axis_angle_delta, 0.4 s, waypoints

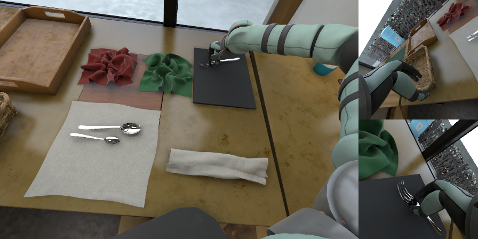R 647 -417 21, 0 -11 -99, 100 -4 0, 16, tips 13 25 104, 18 56 105, 3 52 105. L 419 349 143, 0 0 -100, -100 -1 0, 34, tips 13 -16 104, 18 -63 105, 3 -62 105. Base. Head -23 46. Camera 191 -31 498, 44 -27 -85, -38 -92 10

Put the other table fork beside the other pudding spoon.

right position: 0.0 0.0 0.3; rotation: -0.73 0.68 0.08 0.4; gripper: 0.0; thumb: 0.1 1.0 -0.3; index: 0.0 -0.6 -0.2; middle: 0.0 -0.4 -0.2
left position: 0.0 0.0 0.0; rotation: 0.11 -0.99 -0.03 0.2; gripper: 3.4; thumb: 0.0 -0.1 0.0; index: 0.0 0.1 0.0; middle: 0.0 0.0 0.0
base: 0.0 0.0 0.0
head: 1.0 0.3
